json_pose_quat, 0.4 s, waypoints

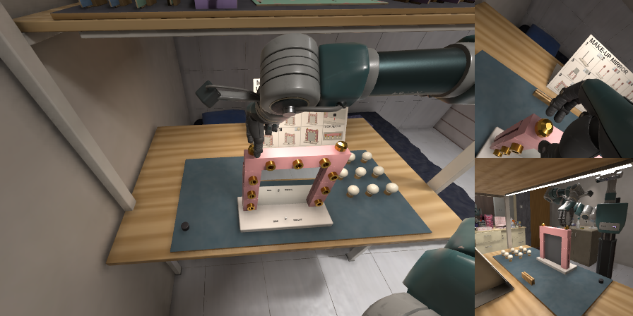R 439 -166 302, 0 0 -100, 97 -23 0, 33, tips 14 23 125, 24 71 125, 7 70 125, -10 40 64, -22 39 57. Base. Head -17 45. Camera 130 -28 593, 68 -21 -71, -29 -96 0
{"arm": {"position": [0.439, -0.166, 0.302], "rotation": [0.000, -0.786, -0.619, 0.003], "gripper": 0.033, "thumb": [0.014, 0.023, 0.125], "index": [0.024, 0.071, 0.125], "middle": [0.007, 0.070, 0.125], "ring": [-0.010, 0.040, 0.064], "little": [-0.022, 0.039, 0.057]}, "base": [0.000, 0.000, 0.000], "head": [-0.299, 0.780]}

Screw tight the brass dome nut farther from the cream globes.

{"arm": {"position": [0.440, -0.168, 0.291], "rotation": [0.000, -0.522, -0.853, 0.000], "gripper": 0.032, "thumb": [0.015, 0.023, 0.124], "middle": [0.007, 0.069, 0.125], "ring": [-0.010, 0.040, 0.066], "little": [-0.021, 0.039, 0.060]}}
